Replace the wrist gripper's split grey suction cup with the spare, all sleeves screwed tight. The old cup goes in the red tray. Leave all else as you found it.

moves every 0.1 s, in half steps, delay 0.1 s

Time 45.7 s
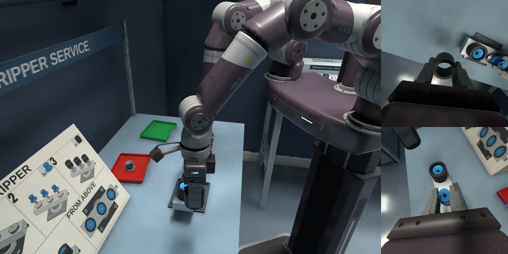C529 R498630414474567430407501535026e530524462 L503619373500600500502500600048e551512383

R500504500
R502506499
R502506499
R503508501
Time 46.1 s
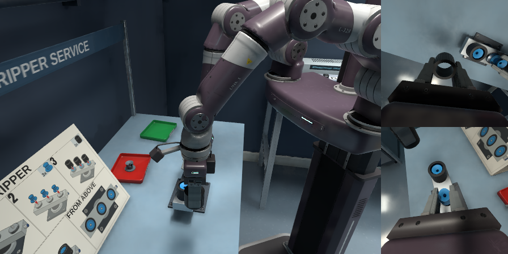C529 R498631413474567430406501535026e530526461 L503619373500600500502500600048e551512383

R503510501
R504512503503500501509
R504516503502500499509
R503514501
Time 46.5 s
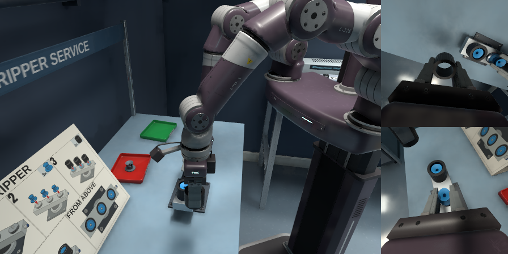C529 R498633413473566430407499536026e529528461 L503619373500600500502500600048e551512383

R503504501502500499509
hold
hold
hold
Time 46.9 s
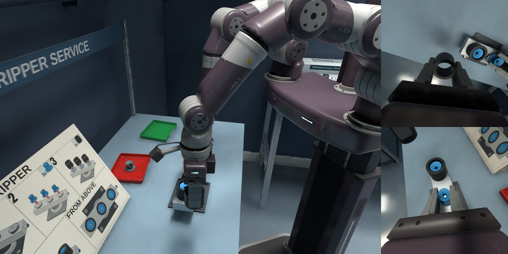C529 R498634413473567430407500536027e529528461 L503619373500600500502500600048e551512383

hold
R503498501500500500500
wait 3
R503498501500500500521
hold
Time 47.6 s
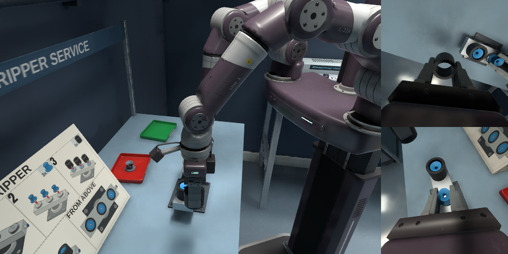C529 R498634413473567431407500536044e529528461 L503619373500600500502500600048e551512383

R500498500
R500498500
hold
hold
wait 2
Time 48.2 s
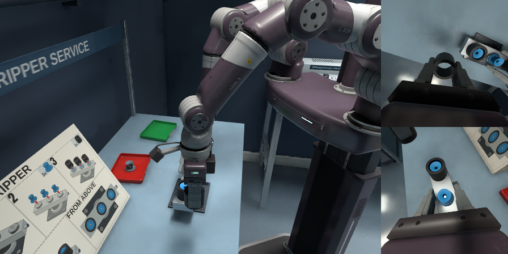C529 R498634413474567431407500536048e529528461 L503619373500600500502500600048e551512383

hold
R502500504
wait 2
R503496501 L502498504
R505486509 L501498522500504500500
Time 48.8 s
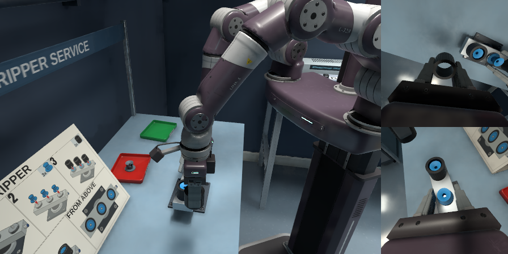C529 R498634414474567431407500536048e529528461 L503619373500600500502500600048e551512383

R509476520 L498496544500510500500
R514462535 L499496571500518500500
R520454546 L498498590500522500500
R526458566 L497498597500524500500
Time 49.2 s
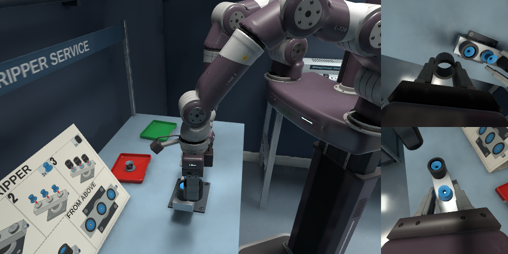C529 R500628419473567431407500536048e531520467 L502619384500600500512500599048e550512391

R533468582 L497496597502524499500
R535478590 L495496598503524501500
R536484594 L495500593503524501500
R539486595 L496506577503520501500
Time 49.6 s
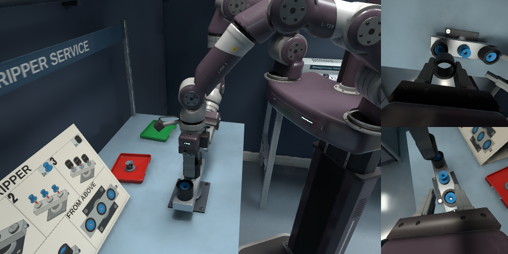C529 R507621438473567431407500536048e533514482 L501619406500600500530500595048e550512403

R536486589 L499514557500514500500
R531490574 L499526532500508500500
R525492559 L500534513
R519494540 L501536502
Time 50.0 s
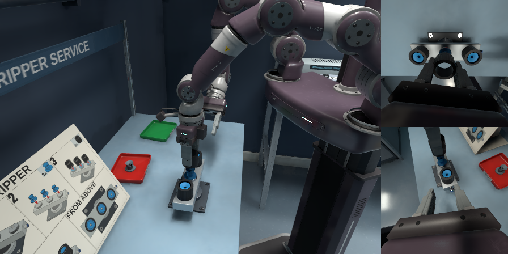C529 R514619457473567430407500536048e536511497 L501624417501600499539500592048e548517408

R513496525 L504532498
R508496511 L504526498501500502500
L502518499
L504510498
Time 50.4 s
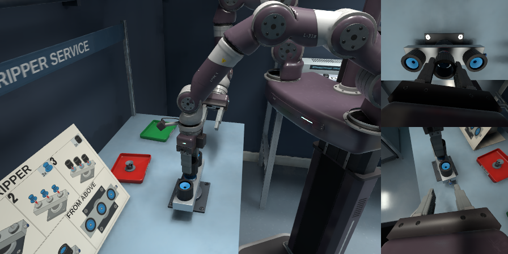C529 R516618462473567431407500536048e537511500 L500631417500600500539500592048e546522408

L504504498
hold
hold
L502498499
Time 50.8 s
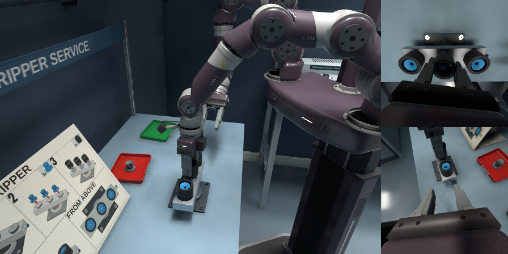C529 R516618462474567431407500536048e537511500 L501632417500600500539500592048e546522408

hold
hold
hold
L504498498
hold
L503498496
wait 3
L503502501
L503508501
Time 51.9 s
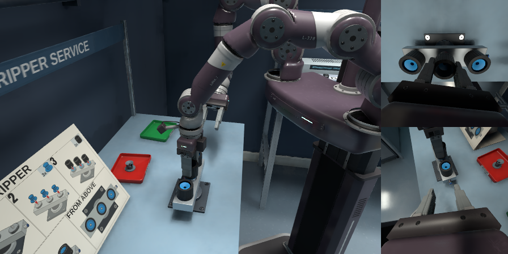C529 R516618462474567431407500536048e537511500 L501632416500600500539500592048e546522408

L504510498
L504510498
L502508499
L502504499500508500500
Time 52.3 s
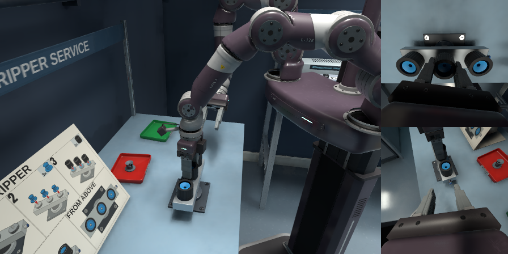C529 R516618462474567431407500536048e537511500 L501635416500600500539500592048e545524409

L502502499501548502500
L502502499501588502500
L502502499500606500500
L502502499500608500500
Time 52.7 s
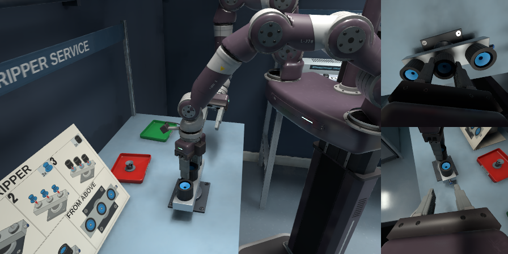C529 R516618462474567431407500536048e537511500 L501635416500600500568500573048e545525408

L503502501502608499500
L503502501502608499500
L504502500500608500500
L504502500500610500500
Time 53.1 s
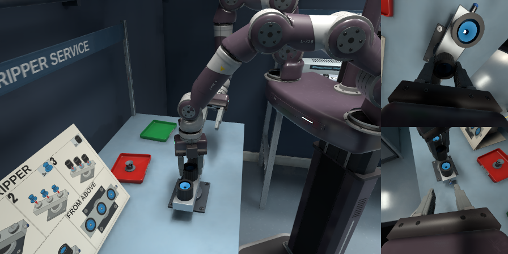C529 R516618461474567431407500536048e537511500 L501635416500600500599500489048e545525408

L504502500500610500500
L504502500500608500500
L504502500500608500500
L504502500500610500500
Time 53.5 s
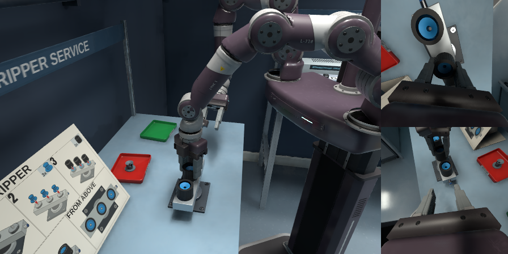C529 R516618461474567431407500536048e537511500 L500635416500600500559500420048e545525408

L504502500500608500500
L504502500500610500500
L504502500500610500500
L504502498500608500500
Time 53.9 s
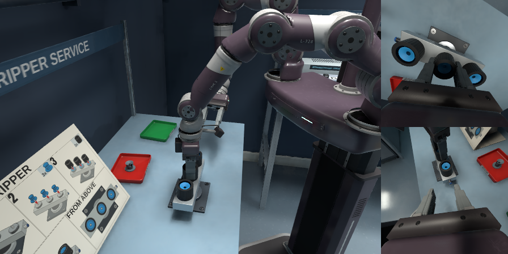C529 R516618461474567431407500536048e537511500 L500635416500600500480500402048e545525408

L504502498500608500500
L504502498500610500500
L504502498500610500500
L504502498500608500500
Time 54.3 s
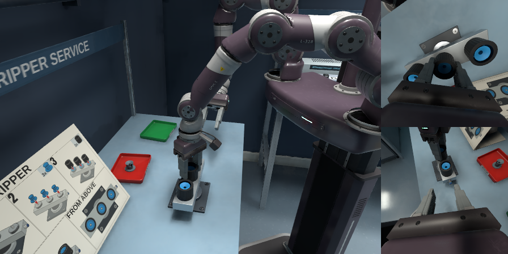C529 R516618462474567431407500536048e537511500 L500635416500600500414500448047e545525408

L504502498500608500500
L504502498500610500500
L504502498500610500500
L504502498501608502500
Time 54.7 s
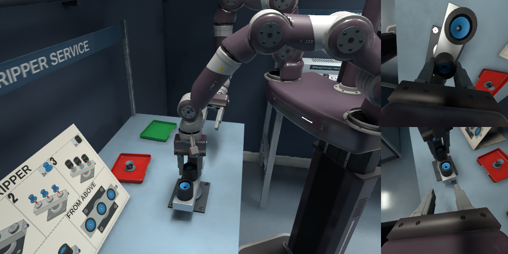C529 R516618462474567431407500536048e537511500 L501635416500600500404500528047e545525408

L504502498501610502500
L504502498501608502500
L502502499501610502500
L502502499501602502500
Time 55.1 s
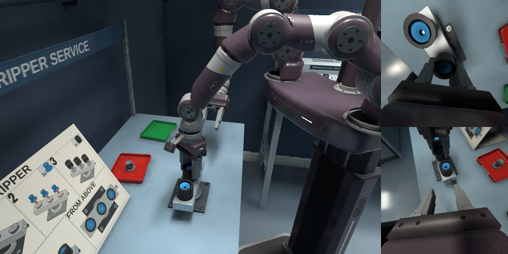C529 R516618462474567431407500536048e537511500 L501635416500600500456500590047e545525408

L502502499501564502500
L502502499501522502500
hold
hold
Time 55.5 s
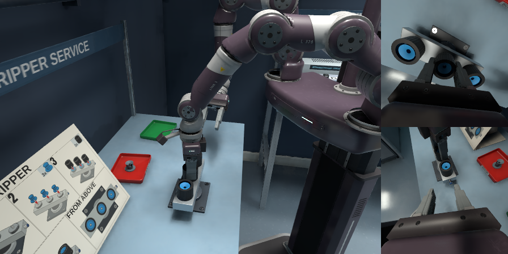C529 R516618462474567431407500536048e537511500 L501635416500600500493500600047e545525408

L502498499500500500500
hold
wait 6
L502500499500450500511
L502502499500402500500
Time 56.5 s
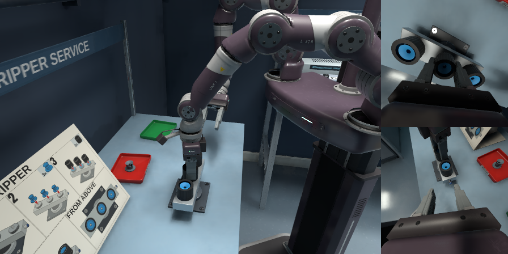C529 R516618462474567431407500536048e537511500 L500635416500600500477500597059e545525408

L504502498500386500500
L504498498500384500500
L504498500500384500500
L504498500500384500500
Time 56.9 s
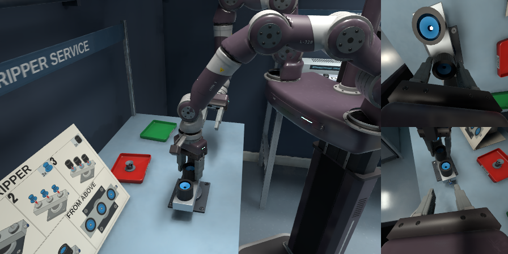C529 R516618462474567431407500536048e537511500 L501636417500600500410500544058e545525408

L504498498500384500500
L502498499500384500500
L502498499500382500500
L502498499500384500500
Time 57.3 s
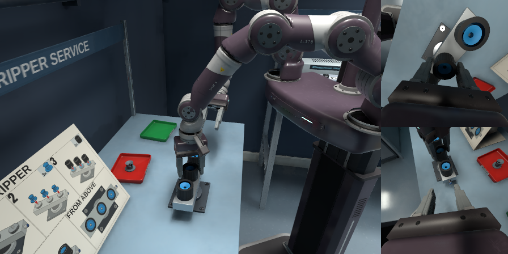C529 R516618462474567431407500536048e537511500 L501636417500600500409500458058e545525409

L504498498500382500500
L504500498500384500500
L504500498500384500500
L502498499500384500500
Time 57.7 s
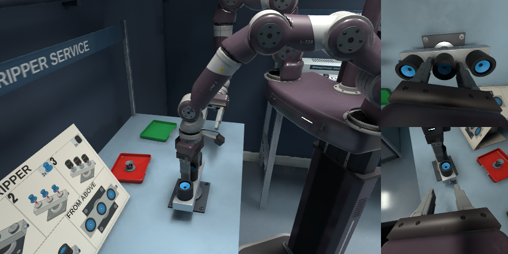C529 R516618462474567431407500536048e537511500 L501636416500600500476500403058e545525409

L502498499500384500500
L502498499500382500500
L504498498500384500500
L504498498501386502500
